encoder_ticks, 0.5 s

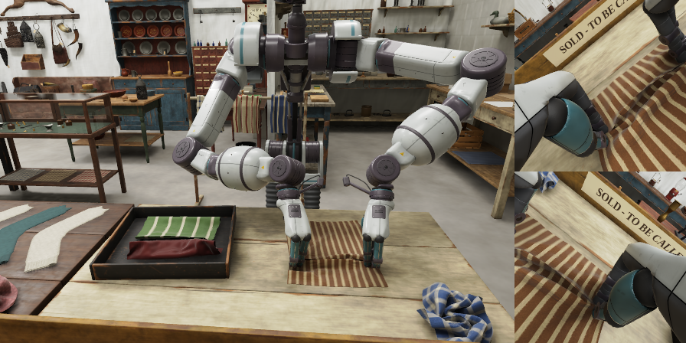R joints 51 23 -58 100 15 -76 51, 682 24 822, 0 0 -100, 99 15 0, 0, tips 19 46 154, 25 65 155, 5 63 154. L joints 99 51 -122 107 28 -44 85, 665 222 822, 0 1 -100, -99 13 0, 0, tips 19 -46 154, 26 -64 155, 6 -64 155. Torso joints 534. Base. Camera 1499 11 1402, -93 -11 -36, -11 99 -2
2631,2314,1386,3183,2217,1188,2625,0,19,46,154,25,65,155,5,63,154,3171,2626,662,3268,2364,1552,3016,0,19,-46,154,26,-64,155,6,-64,155,534,0,0,2048

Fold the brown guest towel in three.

2628,2317,1386,3186,2215,1188,2626,0,24,75,143,28,45,147,6,57,151,3170,2626,661,3266,2364,1553,3015,0,24,-72,144,28,-45,147,7,-57,151,533,0,0,2048
